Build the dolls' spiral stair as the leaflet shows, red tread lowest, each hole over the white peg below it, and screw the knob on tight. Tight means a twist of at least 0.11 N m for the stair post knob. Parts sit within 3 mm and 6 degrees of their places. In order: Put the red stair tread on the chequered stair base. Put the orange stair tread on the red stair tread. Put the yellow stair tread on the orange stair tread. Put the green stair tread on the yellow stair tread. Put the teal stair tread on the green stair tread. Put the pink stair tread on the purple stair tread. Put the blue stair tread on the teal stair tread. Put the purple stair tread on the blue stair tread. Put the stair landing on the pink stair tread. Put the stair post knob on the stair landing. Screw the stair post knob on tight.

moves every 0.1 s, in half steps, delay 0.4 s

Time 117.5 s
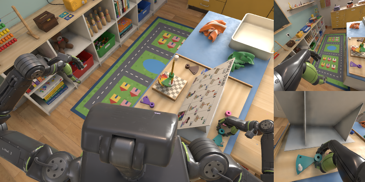C557 R601733334465592482456500590023t515527624i524564625m506565625r490540562l479540556e605682254 L429642372534594502506500400063t515492625i524414626m506414625r490460566l479461559e362637308

R500386500500496500500i499493498m500494498l500501498e518474508
R500378500498492500500r500501498l500501498e525468516
R500376500499488502500e529464526
R500376500500486502500e531462532
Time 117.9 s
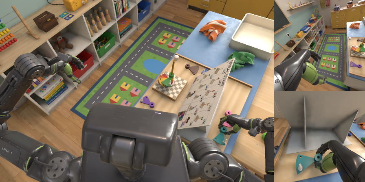C557 R601724334465592483457500590023t515527624i524565625m506565625r490540559l479540554e607679253 L430642372534594502506500400063t515492625i524414626m506414625r490460566l479461559e362637308

R500378500500486500500t501512497m500495498r500501499l500501499e530464538
R499376502498486500500e532458546
R494376508498488500500e534440545
R486382518498488500500e533430549
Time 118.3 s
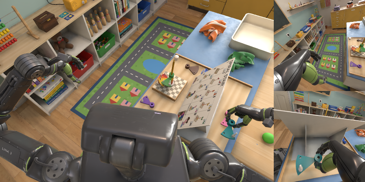C557 R602698334465592481452500588022t514527624i524564625m506565625r490541557l478541552e611673256 L429642372534594502506500400063t515492625i524414626m506414625r490460566l479461559e362637308

R466402546498486500500e529434567
R448430573500486500500
R436462590500488500500
R427488597500488502500
